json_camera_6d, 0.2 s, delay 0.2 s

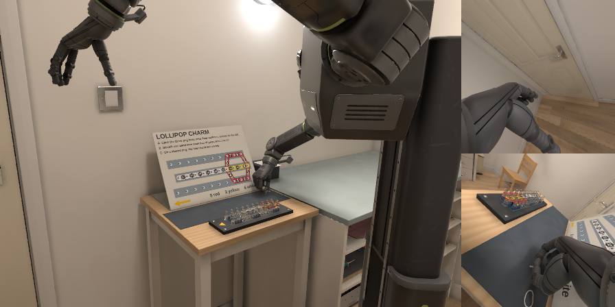R 138 160 1307, 4 98 18, -75 14 -64, 0, tips 15 35 92, 18 43 92, 6 37 57, -8 34 51, -18 33 47. L -281 -144 620, -1 97 23, 100 3 -7, 81, tips 13 10 103, 18 -89 104, 3 -89 105, -11 -90 102, -24 -88 86. Base. Camera 466, 1 -97 -23
{"right": {"position": [0.138, 0.160, 1.307], "rotation": [0.658, 0.110, -0.745, -0.752, 0.144, -0.643], "gripper": 0.000, "thumb": [0.015, 0.035, 0.092], "index": [0.018, 0.043, 0.092], "middle": [0.006, 0.037, 0.057], "ring": [-0.008, 0.034, 0.051], "little": [-0.018, 0.033, 0.047]}, "left": {"position": [-0.281, -0.144, 0.620], "rotation": [0.079, -0.226, 0.971, 0.997, 0.027, -0.075], "gripper": 0.081, "thumb": [0.013, 0.010, 0.103], "index": [0.018, -0.089, 0.104], "middle": [0.003, -0.089, 0.105], "ring": [-0.011, -0.090, 0.102], "little": [-0.024, -0.088, 0.086]}, "base": [0.000, 0.000, 0.000]}

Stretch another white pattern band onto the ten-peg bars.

{"right": {"position": [0.138, 0.140, 1.301], "rotation": [0.658, 0.111, -0.745, -0.752, 0.143, -0.643], "gripper": 0.000, "thumb": [0.015, 0.042, 0.087], "index": [0.017, 0.036, 0.088], "middle": [0.006, 0.037, 0.053], "ring": [-0.008, 0.035, 0.048], "little": [-0.018, 0.034, 0.044]}, "left": {"position": [-0.281, -0.144, 0.620], "rotation": [0.079, -0.226, 0.971, 0.997, 0.027, -0.075], "gripper": 0.081, "thumb": [0.013, 0.010, 0.103], "index": [0.018, -0.089, 0.104], "middle": [0.003, -0.089, 0.105], "ring": [-0.011, -0.090, 0.102], "little": [-0.024, -0.088, 0.086]}, "base": [0.000, 0.000, 0.000]}
